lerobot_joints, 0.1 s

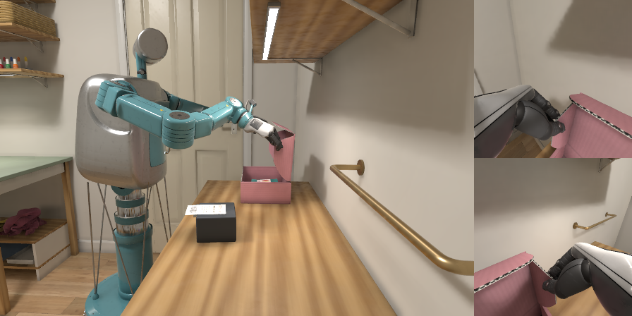R joints 77 32 -69 105 20 -93 133, 639 -148 227, 57 36 -74, 53 -85 -1, 0, tips 15 37 124, 20 52 126, 5 50 124. L joints 78 27 -71 103 19 -100 139, 633 133 227, 61 -30 -73, -43 -90 1, 0, tips 18 -36 125, 23 -51 126, 4 -50 123. Torso joints 261. Base. Camera 551 -1184 378, -6 98 -19, 100 6 0
{"right_j1.pos": 77.2, "right_j2.pos": 31.9, "right_j3.pos": -68.7, "right_j4.pos": 104.8, "right_j5.pos": 20.5, "right_j6.pos": -92.6, "right_j7.pos": 133.0, "right_grip.pos": 0, "right_thumb_x.pos": 15.3, "right_thumb_y.pos": 37.2, "right_thumb_z.pos": 124.3, "right_index_x.pos": 20.1, "right_index_y.pos": 52.0, "right_index_z.pos": 126.1, "right_middle_x.pos": 4.7, "right_middle_y.pos": 49.7, "right_middle_z.pos": 124.5, "left_j1.pos": 78.3, "left_j2.pos": 26.7, "left_j3.pos": -70.6, "left_j4.pos": 103.2, "left_j5.pos": 18.6, "left_j6.pos": -100.4, "left_j7.pos": 138.9, "left_grip.pos": 0, "left_thumb_x.pos": 18.0, "left_thumb_y.pos": -35.7, "left_thumb_z.pos": 124.9, "left_index_x.pos": 22.8, "left_index_y.pos": -51.1, "left_index_z.pos": 125.9, "left_middle_x.pos": 3.8, "left_middle_y.pos": -50.3, "left_middle_z.pos": 123.3, "t1.pos": 261.0, "forward.pos": 0.0, "left.pos": 0.0, "turn_left.pos": 0.0}

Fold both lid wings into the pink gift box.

{"right_j1.pos": 77.4, "right_j2.pos": 29.3, "right_j3.pos": -69.0, "right_j4.pos": 103.6, "right_j5.pos": 19.8, "right_j6.pos": -95.1, "right_j7.pos": 134.2, "right_grip.pos": 0, "right_thumb_x.pos": 15.9, "right_thumb_y.pos": 48.2, "right_thumb_z.pos": 120.3, "right_index_x.pos": 20.0, "right_index_y.pos": 40.6, "right_index_z.pos": 122.0, "right_middle_x.pos": 4.6, "right_middle_y.pos": 48.2, "right_middle_z.pos": 123.7, "left_j1.pos": 78.5, "left_j2.pos": 25.3, "left_j3.pos": -70.8, "left_j4.pos": 102.4, "left_j5.pos": 18.5, "left_j6.pos": -100.8, "left_j7.pos": 138.8, "left_grip.pos": 1, "left_thumb_x.pos": 18.3, "left_thumb_y.pos": -46.3, "left_thumb_z.pos": 121.6, "left_index_x.pos": 20.4, "left_index_y.pos": -39.7, "left_index_z.pos": 121.7, "left_middle_x.pos": 3.8, "left_middle_y.pos": -50.1, "left_middle_z.pos": 123.2, "t1.pos": 261.0, "forward.pos": 0.0, "left.pos": -0.1, "turn_left.pos": 0.0}
